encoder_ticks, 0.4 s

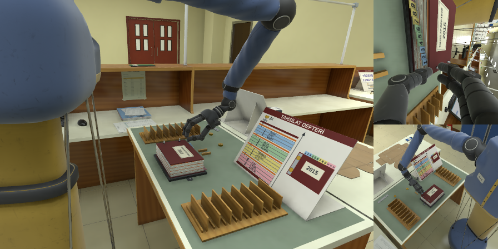R joints 56 81 -101 92 -53 49 -8, 398 -531 902, -21 80 -56, -13 55 83, 11, tips 0 -19 177, 15 14 177, -15 15 178. Torso joints 923. Base. Camera -664 -379 1333, 94 -12 -33, -12 -99 3
2681,2972,898,3093,1450,2600,1955,11,0,-19,177,15,14,177,-15,15,178,923,0,0,2048

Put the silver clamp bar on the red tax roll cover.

2723,3045,936,3205,1428,2404,2000,19,0,-22,177,15,20,178,-15,21,178,923,0,0,2048
